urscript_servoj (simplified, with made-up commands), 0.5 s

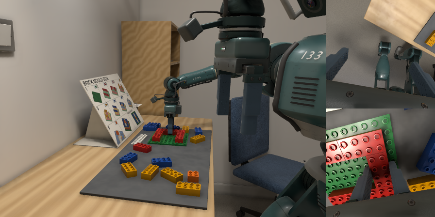R joints 85 88 -99 99 -93 76 25, 370 -501 36, 0 -1 -100, -24 -97 1, 30. L joints 127 58 -101 120 117 -98 63, 350 226 272, 0 0 -100, 0 -100 0, 110. Torso joints 328. Base. Camera 499 632 368, -8 -98 -20, -100 8 2
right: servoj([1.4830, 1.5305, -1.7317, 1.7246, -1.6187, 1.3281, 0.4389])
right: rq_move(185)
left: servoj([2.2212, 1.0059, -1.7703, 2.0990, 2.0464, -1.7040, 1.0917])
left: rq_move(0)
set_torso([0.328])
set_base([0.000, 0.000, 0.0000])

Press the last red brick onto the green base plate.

right: servoj([1.4906, 1.5325, -1.7204, 1.7268, -1.6137, 1.3507, 0.4376])
right: rq_move(157)
left: servoj([2.2208, 1.0064, -1.7708, 2.0998, 2.0457, -1.7034, 1.0918])
set_base([0.000, 0.000, -0.0002])
